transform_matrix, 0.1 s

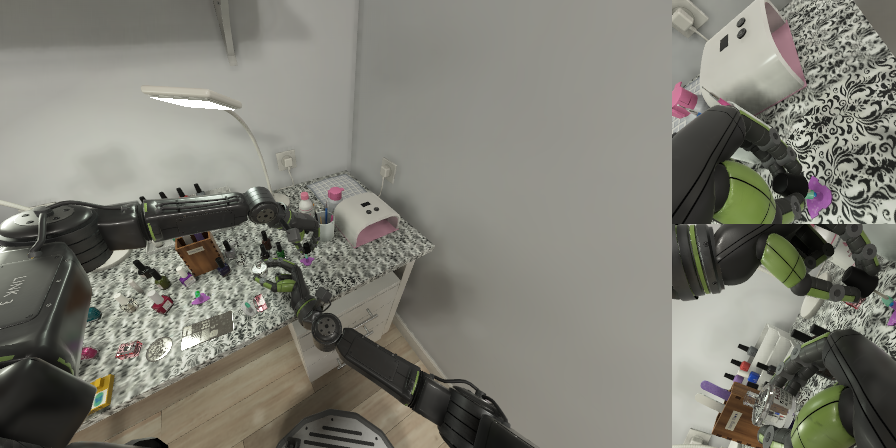R 425 240 848, 7 99 15, 99 -5 -13, 30, tips 16 22 124, 24 67 125, 7 67 125, -10 43 56, -22 42 51. L 540 150 827, -1 4 -100, -74 68 3, 15, tips 14 -29 124, 24 -57 126, 7 -60 125, -10 -43 56, -22 -42 51. Base. Head 7 42. Camera 105 12 1330, 73 9 -68, 12 -99 0
right matrix: 0.119 0.990 0.074 0.425 -0.159 -0.054 0.986 0.240 0.980 -0.129 0.151 0.848; gripper: 0.030; thumb: 0.016 0.022 0.124; index: 0.024 0.067 0.125; middle: 0.007 0.067 0.125; ring: -0.010 0.043 0.056; little: -0.022 0.042 0.051
left matrix: -0.676 -0.737 -0.009 0.540 -0.736 0.675 0.039 0.150 -0.022 0.033 -0.999 0.827; gripper: 0.015; thumb: 0.014 -0.029 0.124; index: 0.024 -0.057 0.126; middle: 0.007 -0.060 0.125; ring: -0.010 -0.043 0.056; little: -0.022 -0.042 0.051
base: 0.000 0.000 0.000
head: 0.120 0.739

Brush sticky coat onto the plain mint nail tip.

right matrix: 0.118 0.990 0.074 0.425 -0.159 -0.054 0.986 0.240 0.980 -0.128 0.151 0.849; gripper: 0.015; thumb: 0.020 0.060 0.110; index: 0.021 0.048 0.119; middle: 0.006 0.047 0.116; little: -0.021 0.041 0.052
left matrix: -0.676 -0.737 -0.004 0.539 -0.736 0.675 0.056 0.151 -0.039 0.041 -0.998 0.825; gripper: 0.000; thumb: 0.017 -0.045 0.119; index: 0.023 -0.052 0.123; middle: 0.006 -0.047 0.119; ring: -0.010 -0.042 0.056; little: -0.021 -0.041 0.051
head: 0.118 0.738
